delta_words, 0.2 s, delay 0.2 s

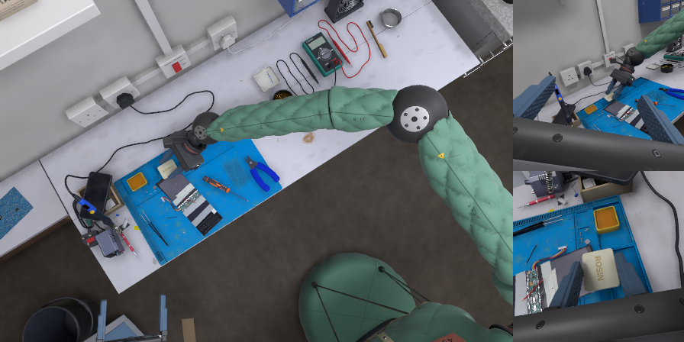R -272 1006 164, -67 62 -42, -53 0 85, 43. L -271 771 -173, -4 7 100, 90 43 1, 110. Camera 1804, -1 99 15, 100 1 0

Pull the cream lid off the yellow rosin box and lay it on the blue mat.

R right 84 down 6 away 18 tipaway 1 tipright 2 close 3 L right 0
